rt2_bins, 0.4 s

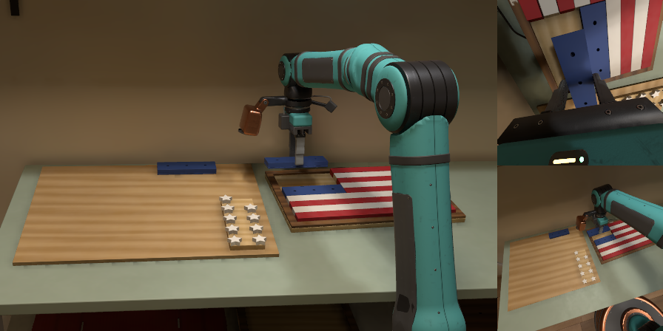R 697 327 94, -13 -7 -99, -92 -35 14, 47. Camera -910 201 823, 89 14 -43, 17 -98 5

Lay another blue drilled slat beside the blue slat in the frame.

0 131 111 105 127 128 128 166
